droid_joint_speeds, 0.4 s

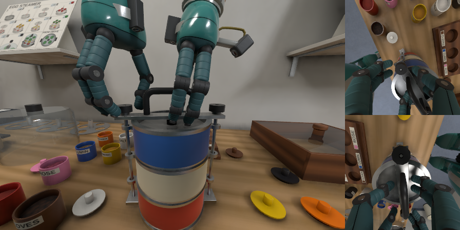R joints 96 37 -63 99 101 -90 -106, 394 29 186, -7 18 -98, -98 -17 4, 34, tips 0 -26 145, 12 26 146, -12 25 146. L joints 95 57 -63 115 -77 98 59, 380 120 200, -1 1 -100, 93 -36 -1, 40, tips 0 29 145, 12 -28 147, -12 -28 146. Torso joints 483. Base. Head 9 14. Camera 201 14 229, 96 14 -25, 15 -99 0

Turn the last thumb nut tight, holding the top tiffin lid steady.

[0.15, 0.14, -0.10, 0.05, 0.03, -0.21, -0.04, 0.72, 0.000, -0.003, 0.002, 0.000, 0.004, 0.001, 0.000, 0.003, 0.000, 0.06, 0.04, -0.08, 0.00, 0.01, -0.06, 1.02, 0.68, 0.000, 0.000, 0.000, 0.000, 0.000, 0.000, 0.000, 0.000, 0.000, -0.001, 0.000, 0.000, 0.000, 0.00, 0.00]
